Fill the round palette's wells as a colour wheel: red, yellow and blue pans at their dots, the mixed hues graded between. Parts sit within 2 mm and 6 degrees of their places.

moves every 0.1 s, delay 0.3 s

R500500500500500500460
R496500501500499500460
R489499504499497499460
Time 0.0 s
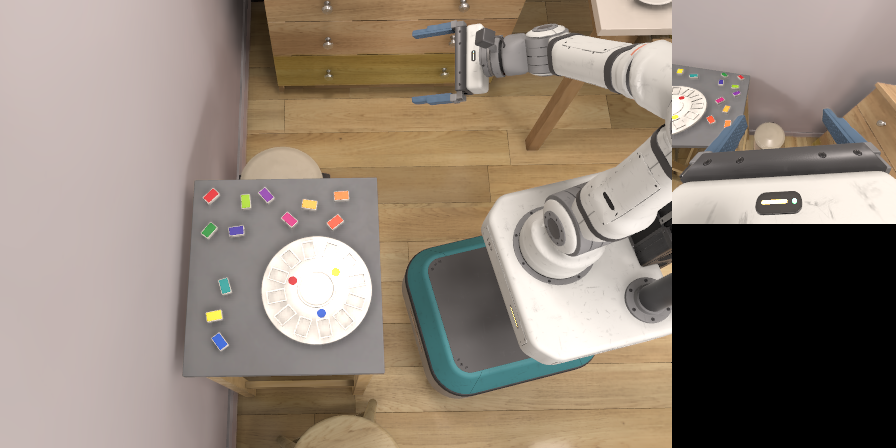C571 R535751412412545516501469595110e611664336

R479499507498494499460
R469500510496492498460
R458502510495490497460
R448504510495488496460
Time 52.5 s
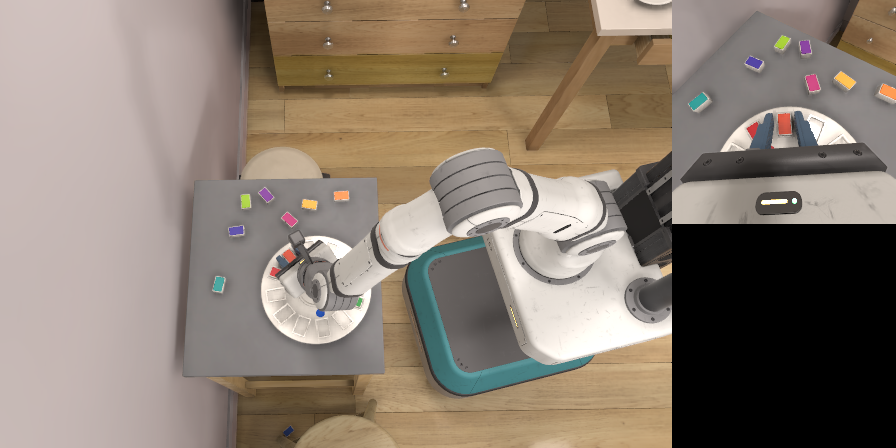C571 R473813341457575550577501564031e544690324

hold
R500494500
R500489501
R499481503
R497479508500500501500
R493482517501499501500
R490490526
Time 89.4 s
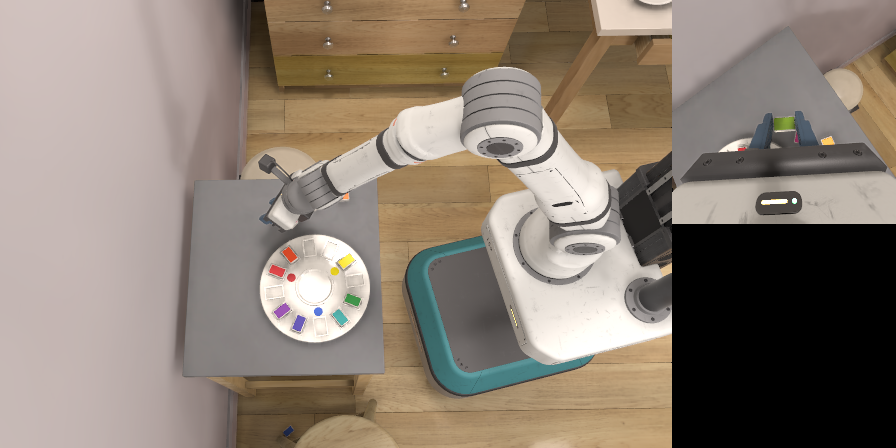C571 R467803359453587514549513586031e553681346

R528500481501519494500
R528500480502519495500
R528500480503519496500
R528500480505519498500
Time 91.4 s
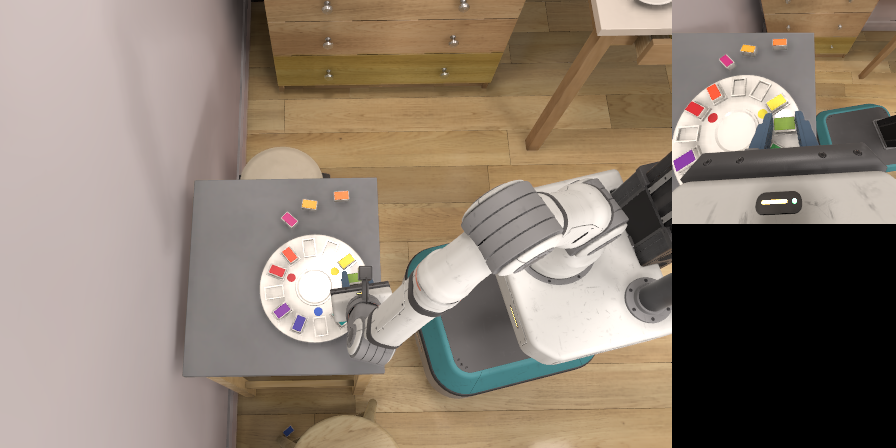C571 R507810329489573568599501515031e553686311

R500503500
R500506501
R500507501
R500506500
R500505500
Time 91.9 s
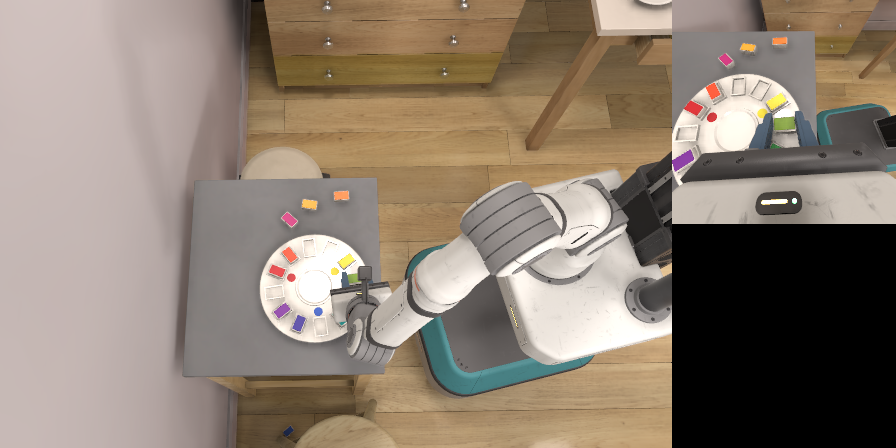C571 R507811329489573568599501515031e553687311

R500504500
R500503500
hold
hold
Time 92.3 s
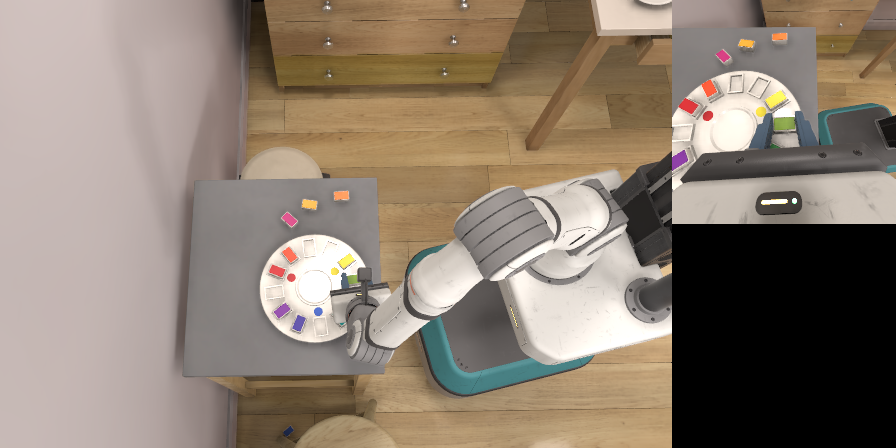C571 R507813329489573568599501515031e551689310

R500501500500500500510
R500501500500500500509
hold
hold
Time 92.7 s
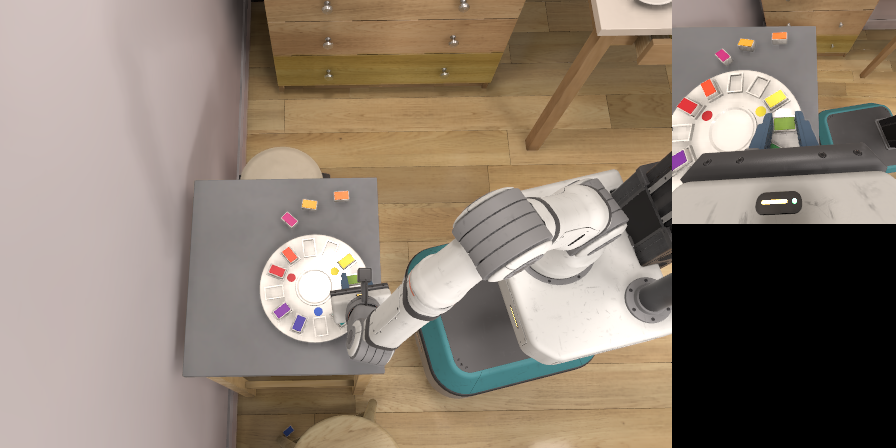C571 R507813329489573568599501515031e551689310

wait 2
R500494500
R500488500
R500481503499501500500
R499478508499502500500
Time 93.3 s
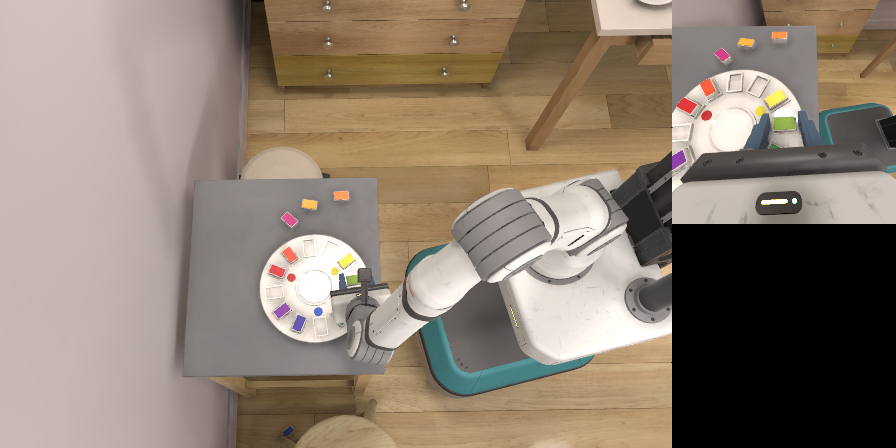C571 R507814329489573568599501515040e551689310

R497481518499502500500
R496488528
R495496538499501500500
R494498545499502500500
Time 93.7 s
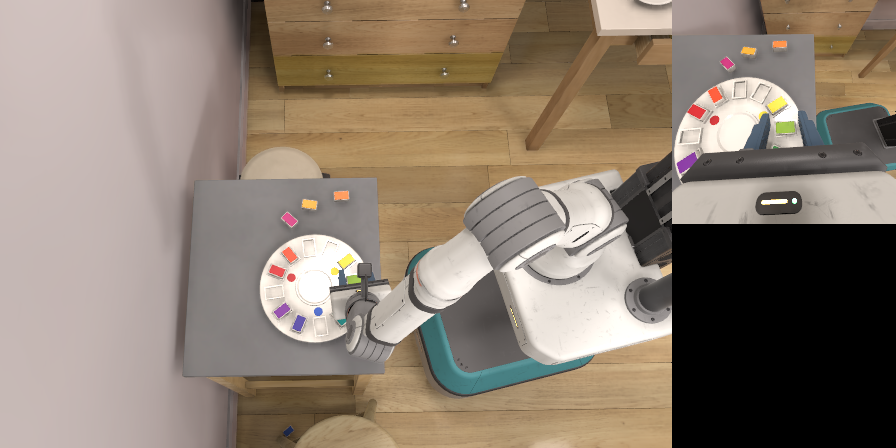C571 R507806331490573567599501513040e556684315

R493500548
R493500549499502500500
R493500549
R493500548499501500500
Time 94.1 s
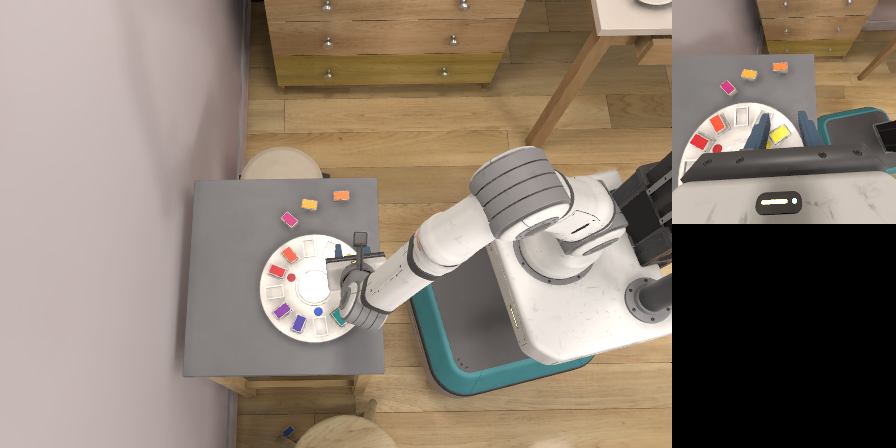C571 R505804347492574566599501511040e555681325

R494504543499501500500
R494508536499501500500
R496512526500501500500
R497514518500501500500
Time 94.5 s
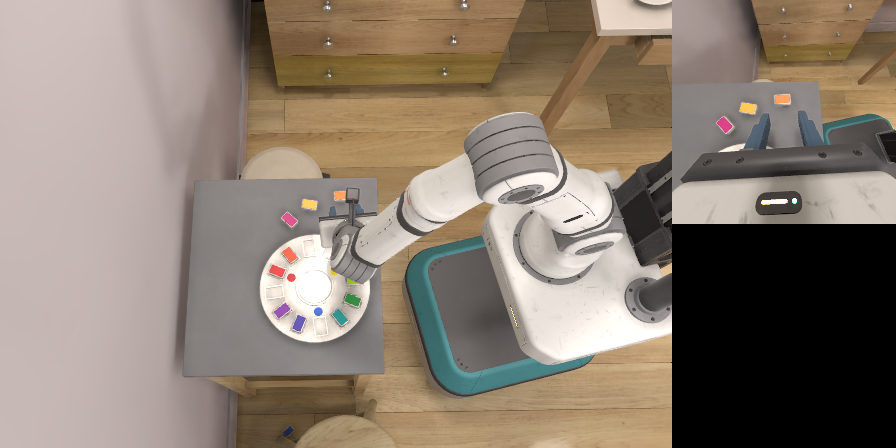C571 R502805367493575565600501509040e553681336

R499513509
R500509503
R501505500
hold
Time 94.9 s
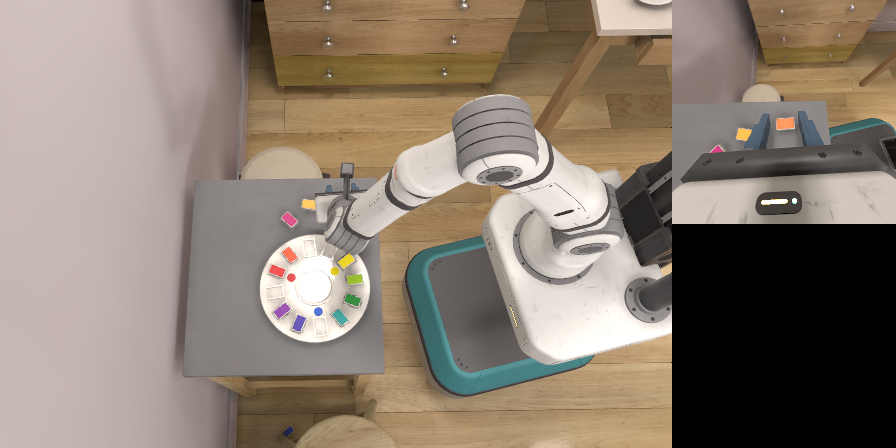C571 R501810377494576565600501508040e548684340

R500501500
hold
hold
hold
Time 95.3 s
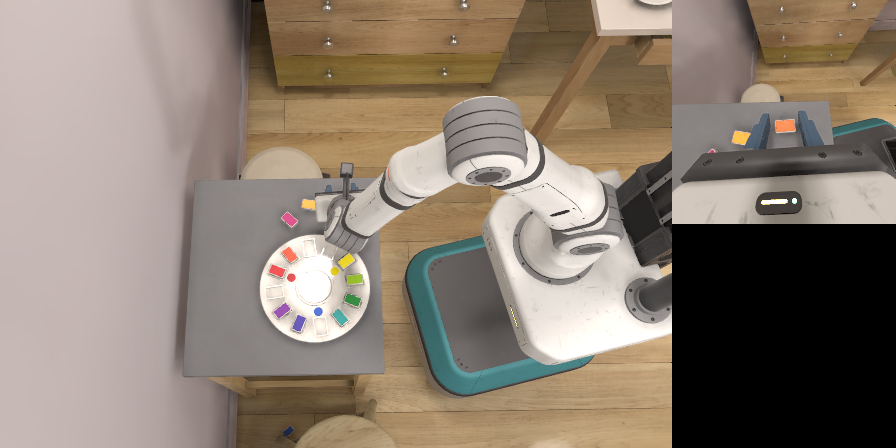C571 R501812377494576565600501508040e547685340

R500504500
R500508500
R500511500
R500510500
R500507500
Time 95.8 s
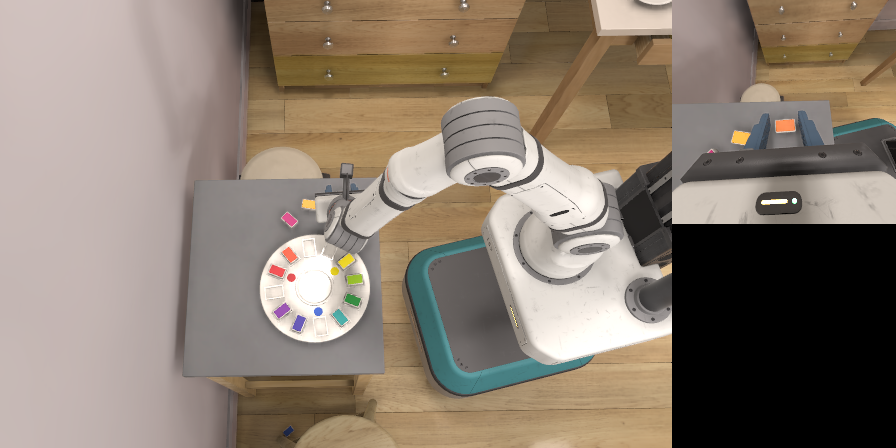C571 R501813377494576565600501508040e546686340

R500504500
R500502500
hold
hold
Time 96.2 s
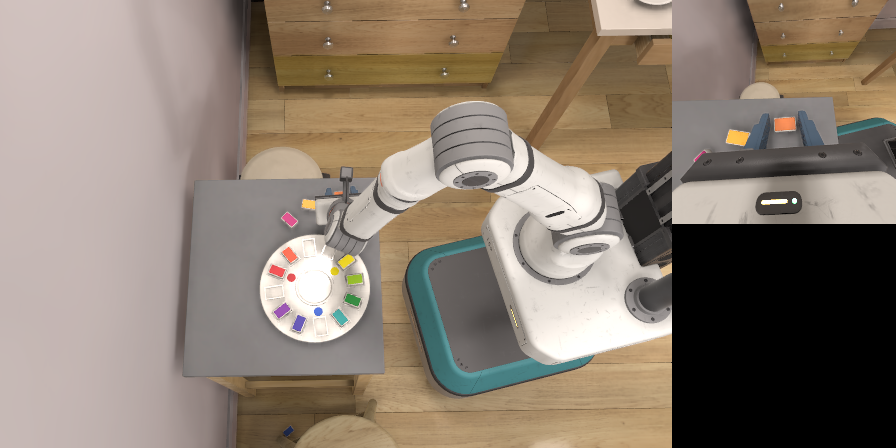C571 R501816377494576565600501508040e544688340

hold
R500500500500500500486
hold
hold
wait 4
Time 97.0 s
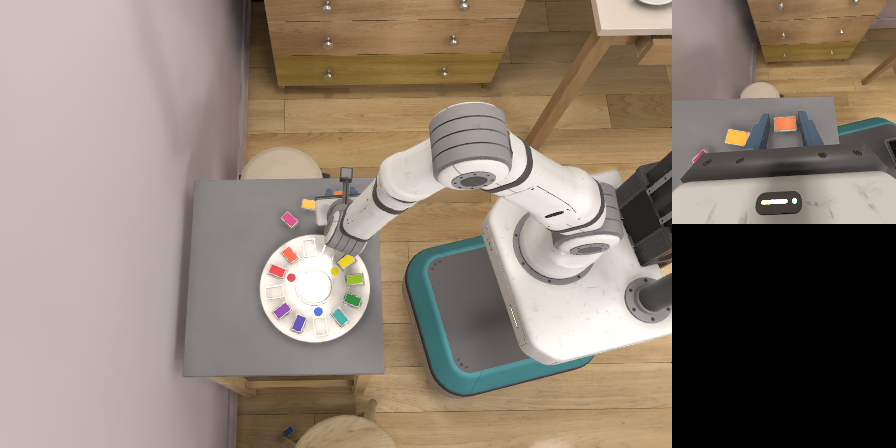C571 R501817377494576565600501508037e543688340

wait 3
R500494500497499500500
R500488500494498499500
R500481500490496498500
R499479499487494498500
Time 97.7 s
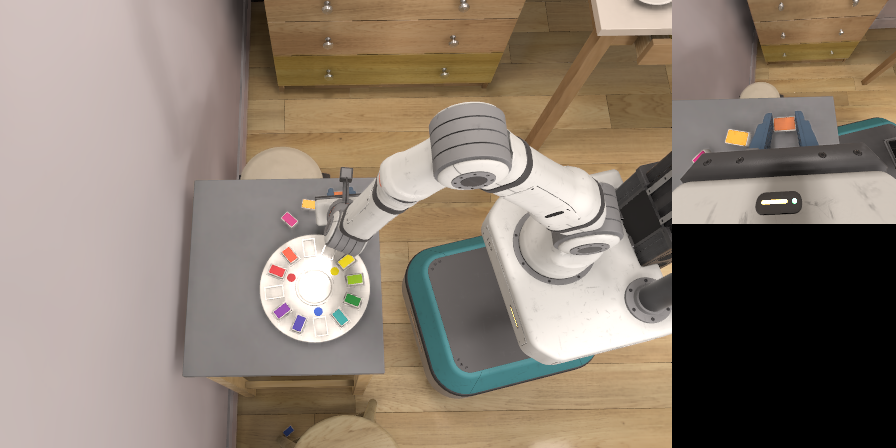C571 R501816377494577564600501508031e544688340

R496480496485491498500
R495484494486488498500
R492489491487485499500
R492492488488483500500
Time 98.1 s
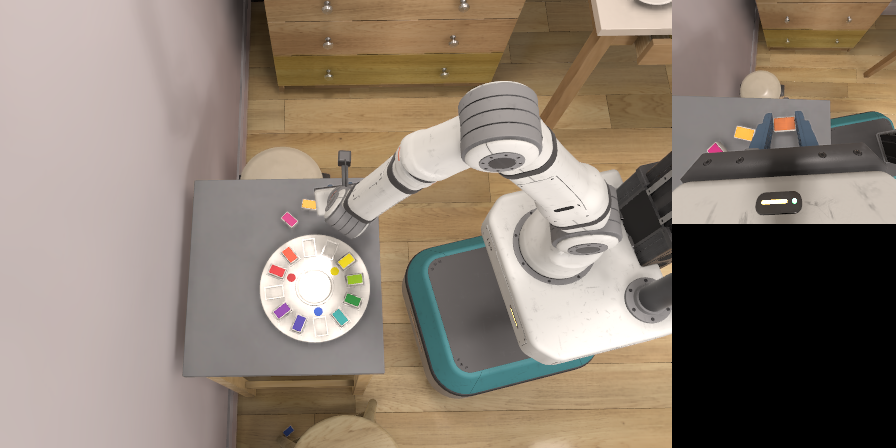C571 R500808376491586550599500516031e555680345

R491495487489482501500
R492498487491481501500
R492501487494481502500
R492501487495480503500
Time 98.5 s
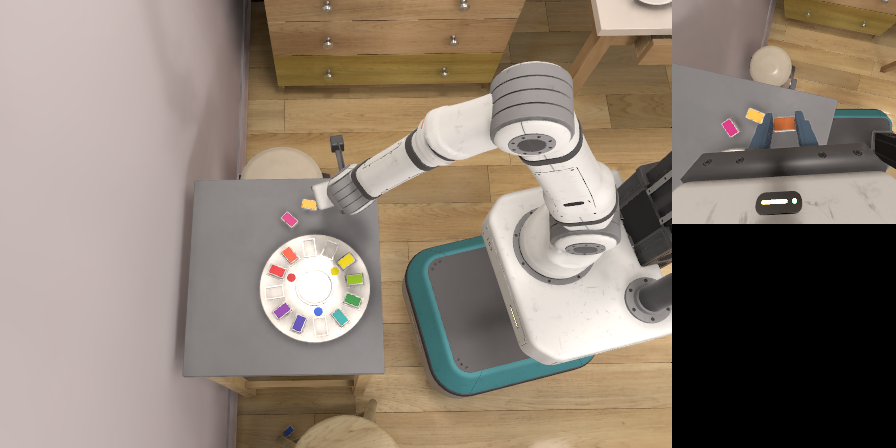C571 R497805372483593533593504537031e562676347

R492500486497480504500
R491499487498480504500
R492500486499480505500
R492500486500480506500
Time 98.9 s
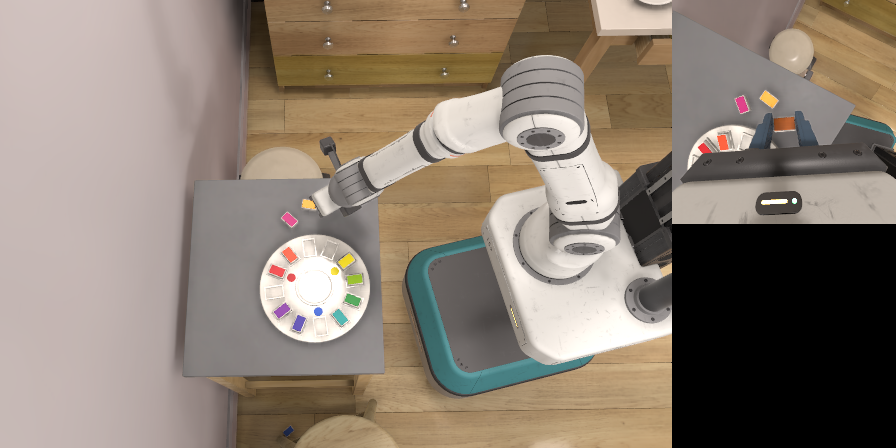C571 R494805367472594520579510560031e564675348

R493500486501480506500
R492499486501480506500
R493500486501480507500
R493500486502481507500
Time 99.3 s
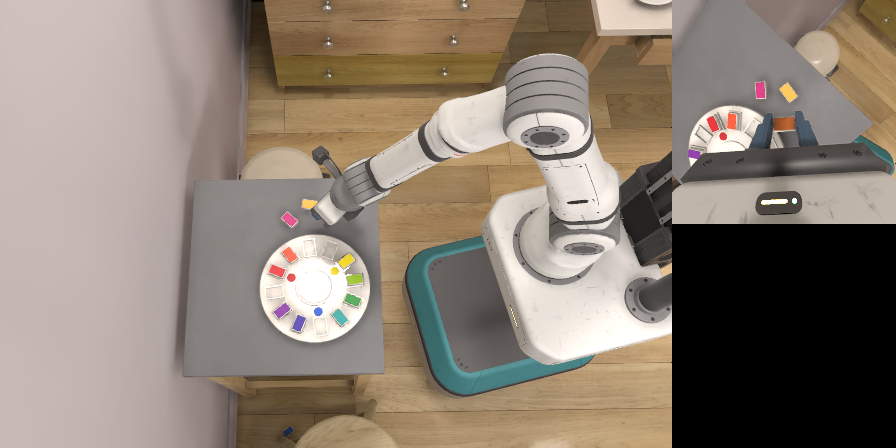C571 R490805361461591511558515580031e565674348

R493500486503481508500
R493499486504482508500
R493499487504482509500
R493499486505482509500
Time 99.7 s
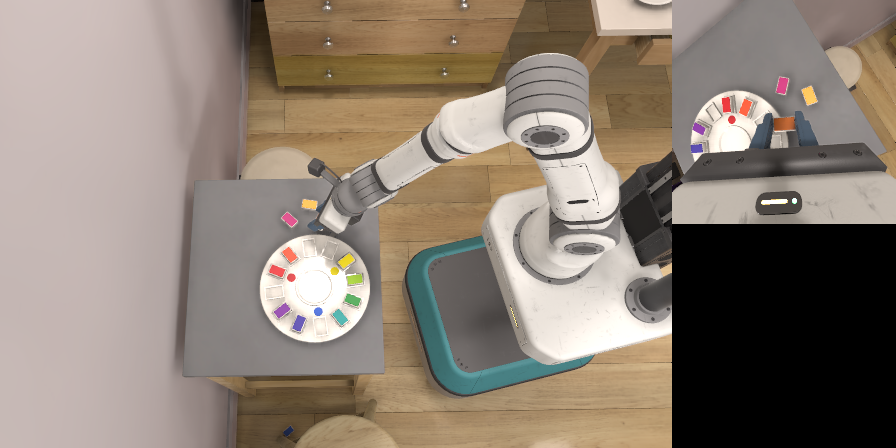C571 R487804356451587502533517593031e564674348

R493500486506483509500
R494500486507483509500
R495500487507485509500
R496502489507487507500
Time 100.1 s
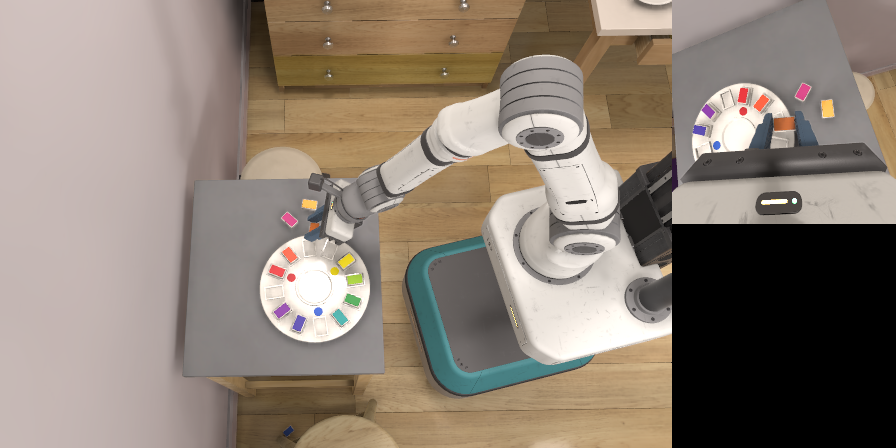C571 R484804350441581495508512599031e563675348

R497507491506490505500
R498512494505493502500
R499513497503496501500
R499509499
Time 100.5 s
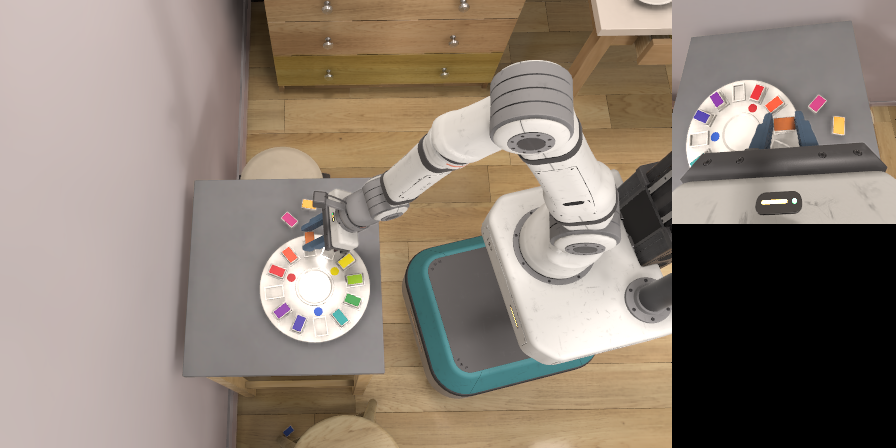C571 R483805346435575491489502599031e559677347

R500505500
hold
hold
hold
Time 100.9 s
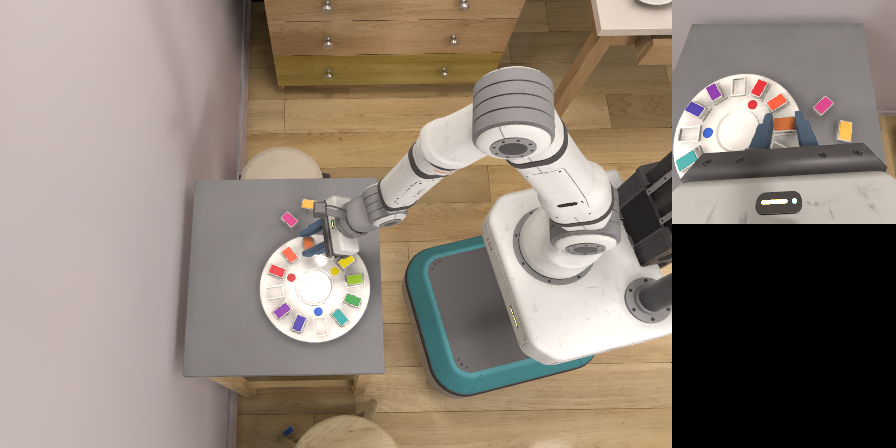C571 R482809345434575491485499599031e555679347

R500503500
R500507500
R500508500
R500506500
R500504501
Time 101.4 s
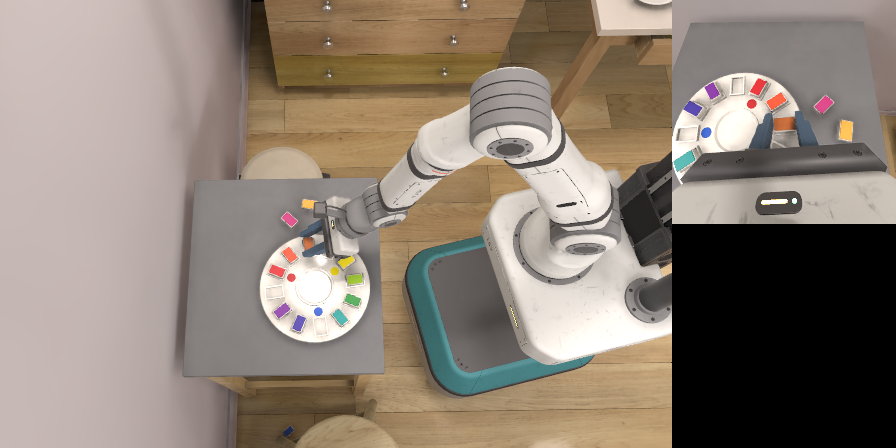C571 R482811345434575491485499599031e554680347

R500503501
R500503500
hold
hold
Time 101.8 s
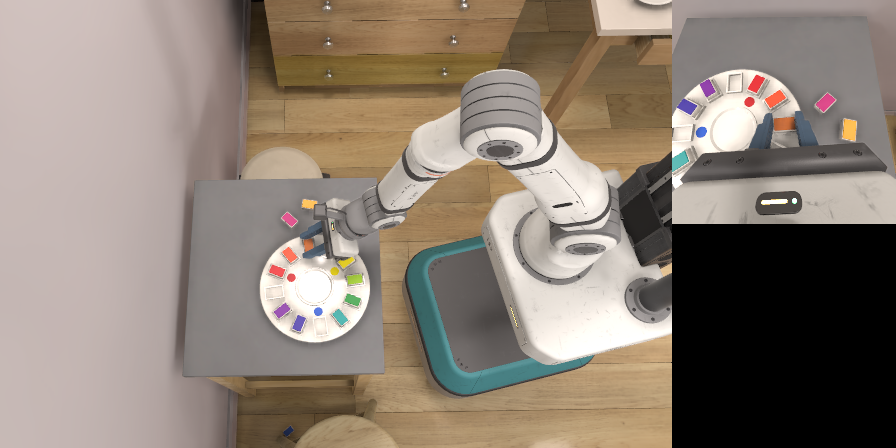C571 R482813345434575491485499599031e552682347

hold
R500500500500500500510
R500500500500500500509
hold
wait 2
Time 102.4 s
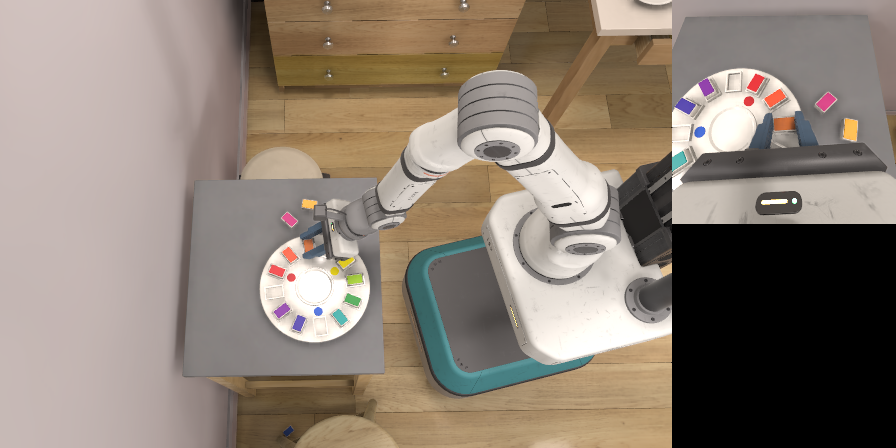C571 R482813345434575491486499599032e551682347

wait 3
R500494500
R500488501500501500500
R501481505500502500500
R500478511500503500500
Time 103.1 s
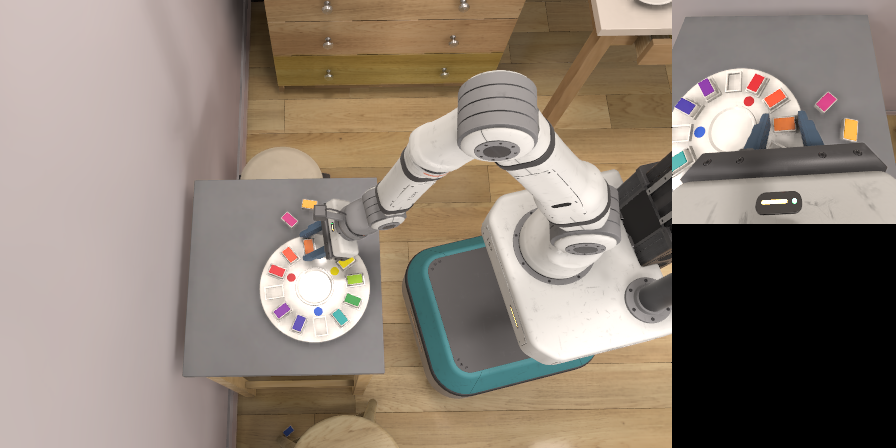C571 R482813345434575491486499599040e552682347

R499483524500503500500
R499491537500503500500
R499500545500503500500
R499506545500503500500
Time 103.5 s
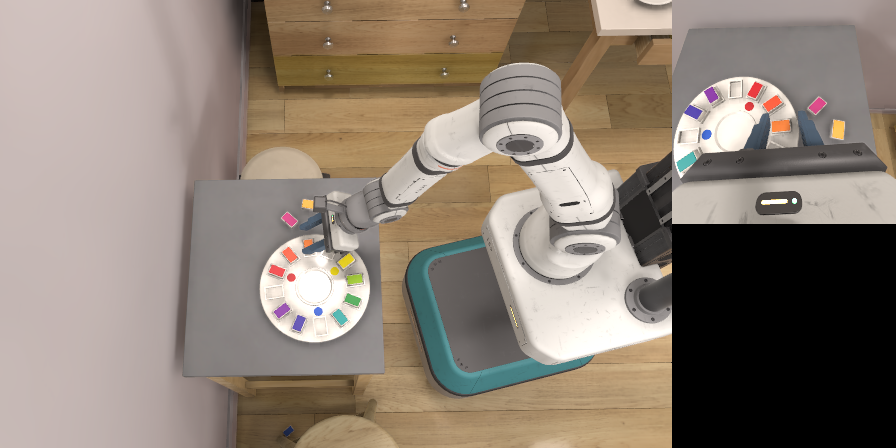C571 R482805349434575493489499599040e559677349

R500512537500503500500
R500514526
R500512513
R500508505500501500500
